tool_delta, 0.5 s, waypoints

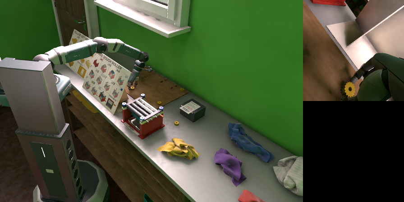R -116 1004 1525, -5 99 14, -69 7 -72, 21, tips 15 22 124, 15 73 125, 7 44 74. Base. Camera 1890, 1 59 80, 100 -2 0

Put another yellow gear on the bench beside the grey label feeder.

R501500502500500500491t499505500i500491500m500500499 B500500500
